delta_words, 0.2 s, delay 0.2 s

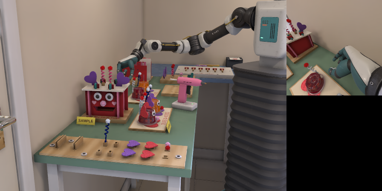R -93 331 1542, 2 80 -60, -99 -8 -13, 17, tips 16 23 124, 15 67 125, 6 43 74, -10 40 66, -22 39 60. Base. Camera 434, 0 27 96, 100 0 0

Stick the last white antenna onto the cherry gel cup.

R left 25 down 92 away 20 tipaway 7 cw 9 tipright 3 close 4t499503500i500496499m500500501r500500500l501500500 B500500500
